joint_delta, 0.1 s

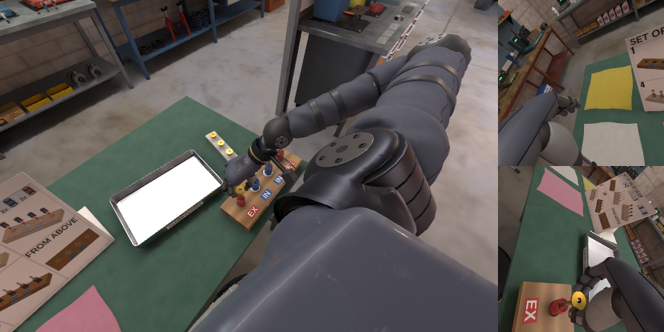R joints 41 94 -79 137 73 -27 -21, 303 -261 135, 4 -2 -100, 47 88 0, 22, tips 15 27 124, 24 63 125, 6 65 125, -10 43 56, -22 42 51. L joints 76 112 -68 119 73 -68 47, 370 560 341, 0 0 -100, -82 -57 0, 96, tips 15 12 123, 21 -106 124, 4 -106 125, -13 -107 122, -28 -104 102. Torso joints 824. Base. Head -50 55. Camera 97 -55 674, 37 -44 -82, -77 -64 0

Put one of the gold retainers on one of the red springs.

R497497498497494503502485t500510498i500497499m500495498r500499501l500500500 B500500500
